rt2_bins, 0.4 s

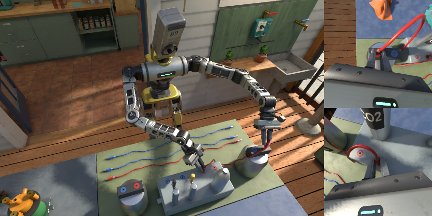R 643 27 115, 53 38 -76, 56 -83 -2, 14. L 659 357 234, 64 -16 -75, -25 -97 -1, 14. Base. Camera 999 -290 1016, -67 19 -72, 28 96 -1

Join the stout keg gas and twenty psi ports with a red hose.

0 127 128 119 125 131 127 255 128 128 119 128 131 129 255 128 128 128
